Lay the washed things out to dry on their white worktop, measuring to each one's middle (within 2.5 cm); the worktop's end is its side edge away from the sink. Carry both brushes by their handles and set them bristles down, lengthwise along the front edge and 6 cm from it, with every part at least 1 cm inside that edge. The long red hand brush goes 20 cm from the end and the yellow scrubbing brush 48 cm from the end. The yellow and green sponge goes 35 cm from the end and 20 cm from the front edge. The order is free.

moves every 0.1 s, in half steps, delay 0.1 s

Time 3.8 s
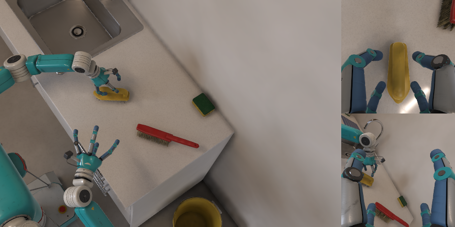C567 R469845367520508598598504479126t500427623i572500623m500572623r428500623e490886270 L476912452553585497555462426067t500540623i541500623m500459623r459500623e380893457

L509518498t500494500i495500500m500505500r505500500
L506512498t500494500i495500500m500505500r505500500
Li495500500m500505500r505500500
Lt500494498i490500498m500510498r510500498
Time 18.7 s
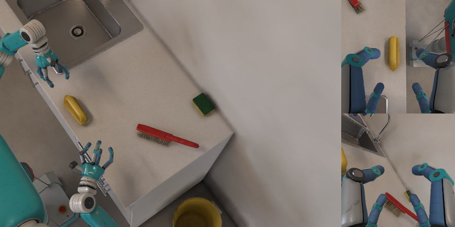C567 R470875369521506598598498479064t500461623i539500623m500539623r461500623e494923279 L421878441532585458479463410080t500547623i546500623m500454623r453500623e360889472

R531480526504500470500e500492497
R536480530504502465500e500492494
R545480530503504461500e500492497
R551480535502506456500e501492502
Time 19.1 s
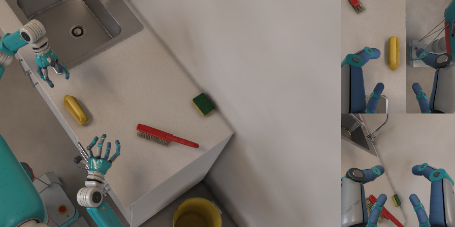C567 R477872375521501598595478479064t500461623i539500623m500539623r461500623e494921279 L422878441532585458479463410080t500547623i546500623m500454623r453500623e360889472

R558482537501508449500e501494502
R564486537500510442500e502492499
R568490536499512438500
R574494534496516432500
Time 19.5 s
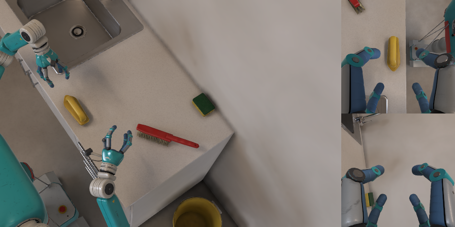C567 R490868383525492596580445475064t500461623i539500623m500539623r461500623e494919279 L422878441532585458479463410080t500547623i546500623m500454623r453500623e360889472

R578500533494518426500
R582508530490520421500
R582514524486522417500e500490500
R581520520483524414500e500494500
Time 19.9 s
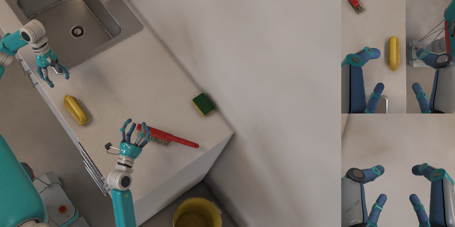C567 R507869390530482594536411471064t500461623i539500623m500539623r461500623e494917279 L421878441532585458479463410080t500547623i546500623m500454623r453500623e360889472

R580528516479524412500e500492497
R579536508477524409500e501492502
R576540503474524406500e500492497
R571546497471524406500e500492497
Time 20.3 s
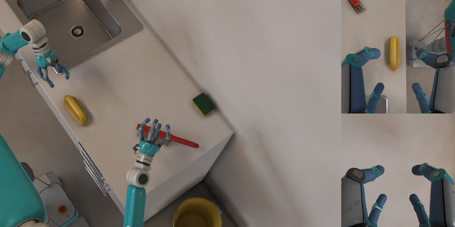C567 R525875393531476592470406486064t500461623i539500623m500539623r461500623e495915279 L422878441532585458479463410080t500547623i546500623m500454623r453500623e360889472

R566548493468520408500
R560554487467518410500
R557558480465516411500e502494499
R551560477465512414500e500492497
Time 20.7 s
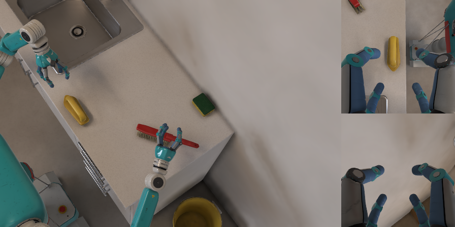C567 R540886392528477593416448513064t500461623i539500623m500539623r461500623e495913278 L421878441532585458479463410080t500547623i546500623m500454623r453500623e360889472

R547556472466508418500e500490497
R542558469466506424500e500492497
R539558466467504431500e500490497
R534552463468502435500e499490493
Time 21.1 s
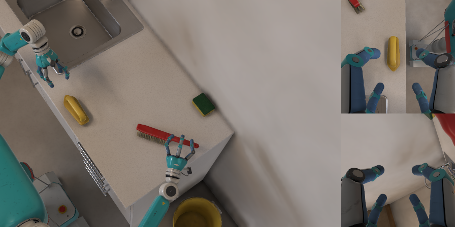C567 R551901387523487596404510524064t500461623i539500623m500539623r461500623e494911278 L422878441532585458479463410080t500547623i546500623m500454623r453500623e360889472

R528550462470500441500e500494494
R525546465474498449500e500496497
R519536467476496457500e499492498
R516530470480496465500e499496498
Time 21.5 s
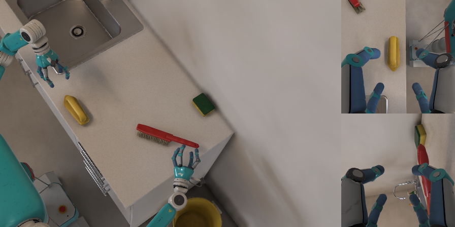C567 R557913379519500598418555516064t500461623i539500623m500539623r461500623e494909277 L422878441532585458479463410080t500547623i546500623m500454623r453500623e360889472

R512524474484496472500e502500499
R509520479487496479500e503502500
R507510486493498485500e500496500
R501502492496500493500e499494498
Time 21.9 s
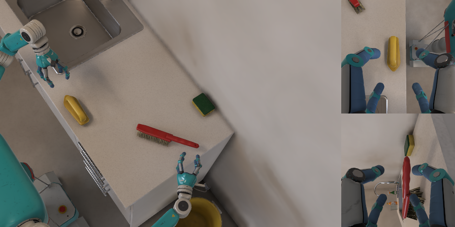C567 R560919373517509598432573505064t500461623i539500623m500539623r461500623e494909276 L422878442532585458479462410080t500547623i546500623m500454623r453500623e361889472

R497500497499500498500
hold
hold
hold
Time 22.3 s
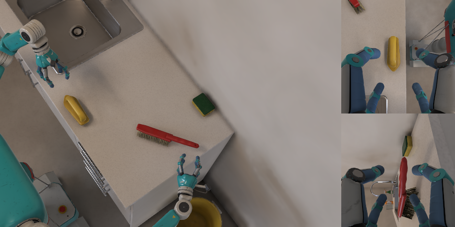C567 R561920372517510598434575504064t500461623i539500623m500539623r461500623e494908276 L422878441532585458479463410080t500547623i546500623m500454623r453500623e360889472

hold
R500504516502500499500t500503500i498500500m500498500r502500500
R503514534i495500499m500495499r505500499
R505520551503498497500t500510498i486500497m500486497r514500497
R507516560t500503500i497500500m500497500r503500500
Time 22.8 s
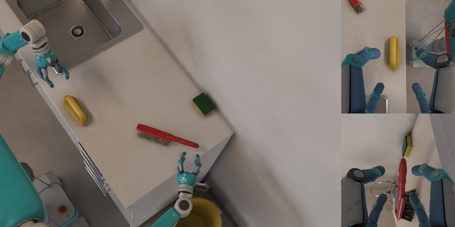C567 R561922376517509598435576504061t500463623i537500623m500537623r463500623e495910280 L421878441532585458479463410080t500547623i546500623m500454623r453500623e360889472

R504510557504500499500t500499500i502500501m500502501r498500501
R504502547t500498501i502500502m500502502r498500502
R503498534t500504499i495500499m500495499r505500499
R501498523t500503500i498500500m500498500r502500500
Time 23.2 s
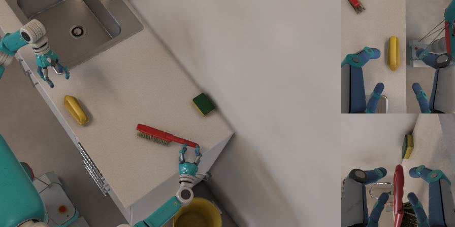C567 R563925388516506598435576506055t500466623i534500623m500534623r466500623e495914294 L422878441532585458479463410080t500547623i546500623m500454623r453500623e360889472

R501498510t500505499i493500498m500493498r507500498
Rt500500501i501500501m500501501r499500501
hold
Ri503500501m500503501r497500501
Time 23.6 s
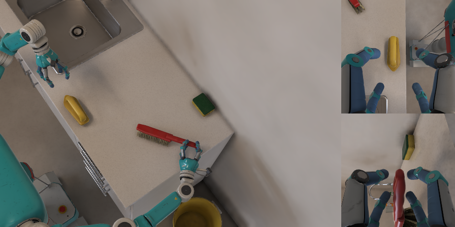C567 R563925391516507598435576506047t500469623i530500623m500530623r470500623e495914298 L422878441532585458479463410080t500547623i546500623m500454623r453500623e360889472

Rt500499500
hold
R499498498t500506500i495500500m500495500r505500500
R498500501t500505500
Rt500505500i495500500m500495500r505500500
Rt500505500i495500500m500495500r505500500
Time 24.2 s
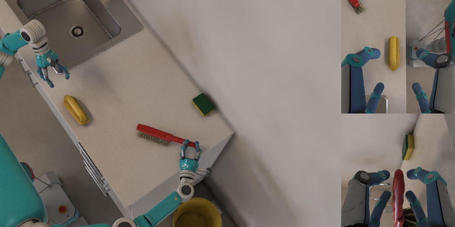C567 R563925391516507598435576506041t500473623i528500623m500528623r472500623e495914298 L422878441532585458479463410080t500547623i546500623m500454623r453500623e360889472

R499496498t500505500i495500500m500495500r505500500
Rt500505500i495500500m500495500r505500500
Rt500505500i500500499m500494500r505500500
Rt500505498i492500497m500492497r507500497
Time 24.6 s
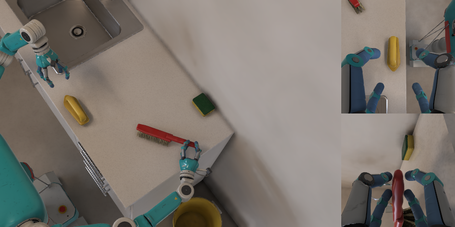C567 R563926391517507598435576506033t500478624i525500624m500524624r477500624e495915298 L422878441532585458479463410080t500547623i546500623m500454623r453500623e360889472

Rt500515492i477500489m500478489r521500489
Rt500523486i465500479m500467478r532500479
R497494500t500525484i464500476m500465475r534500476
Rt500523485m500466476
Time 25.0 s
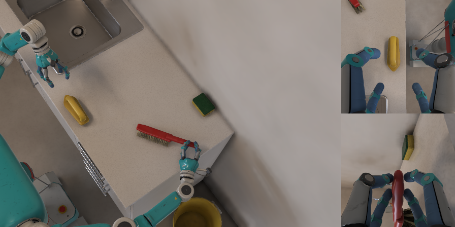C567 R563926391516507598435576506027t500481622i522500622m500521622r479500622e495915299 L422878441532585458479463410080t500547623i546500623m500454623r453500623e360889472

Ri466500477m500466477
R499496498t500523486
R499494498
R499482498
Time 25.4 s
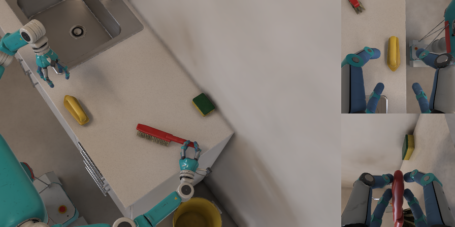C567 R563925391516507598435576506027t500481622i521500622m500521622r479500622e495914298 L422878441532585458479463410080t500547623i546500623m500454623r453500623e360889472

R500466497500502500500
R503452492500510500500
R508448488498516501500
R514454488498524504500
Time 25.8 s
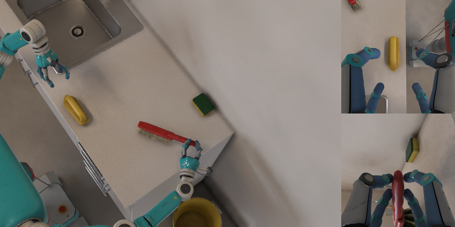C567 R564919391521507597436577508027t500481622i521500622m500521622r480500622e495911296 L422878441532585458479463410080t500547623i546500623m500454623r453500623e360889472

R516466491498530504500
R515478490498532504500
R515484487498534504500
R515486484500534503500
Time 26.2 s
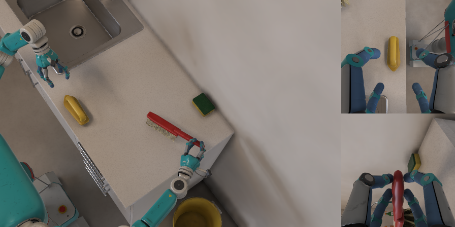C567 R568913388542510590438576520027t500481622i521500622m500521622r480500622e495904289 L422878441532585458479463410080t500547623i546500623m500454623r453500623e360889472

R516490481500532503500
R517492477501532504500
R517492474503534503500
R517492474501534502500
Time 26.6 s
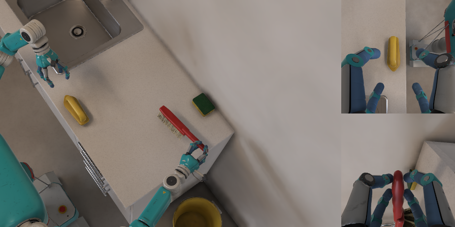C567 R573912384562511577444576534027t500481622i521500622m500521622r480500622e495898286 L422878441532585458479463410080t500547623i546500623m500454623r453500623e360889472

R515494474501534502500
R512494474501534502500e500492506
R510496472501532502500e500496506
R511498467501532502500
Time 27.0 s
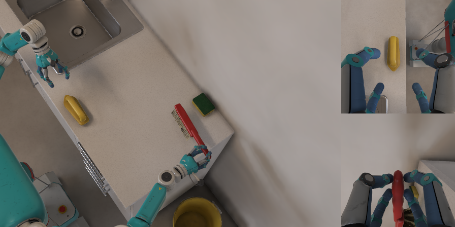C567 R577912378580511559455576547027t500481622i521500622m500521622r480500622e494893287 L422878441532585458479463410080t500547623i546500623m500454623r453500623e360889472

R511494464503534500500
R513496463503534500500
R514500464503532500500
R512498471503534500500
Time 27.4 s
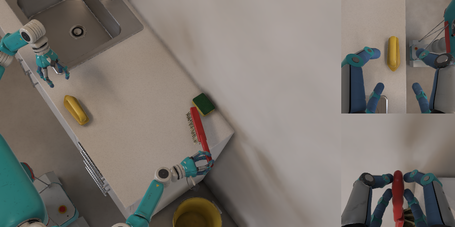C567 R580912370592511537468576557027t500481622i521500622m500521622r480500622e494892288 L422878441532585458479463410080t500547623i546500623m500454623r453500623e361889472

R510498481502534499500
R506500492503532497500i467501478m500466476r533501477
R506502498503532497500
R503504503503528497500
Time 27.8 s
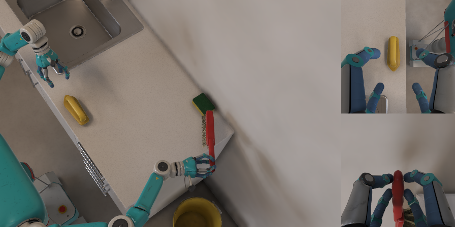C567 R582913366599510514484576563027t500481622i521500622m500521622r480500622e494893295 L422878441532585458479463410080t500547623i546500623m500454623r453500623e361889472

R500504506502524496500
R500502506502516496500
R500500506503510497500
R498496501503506497500
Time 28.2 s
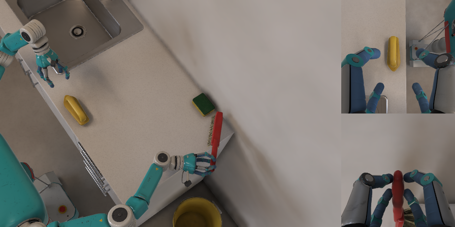C567 R583915367600507498496577564027t500481622i521500622m500521622r480500622e493896306 L422878441532585458479463410080t500547623i546500623m500454623r453500623e361889472

hold
hold
hold
R491508505504506499500
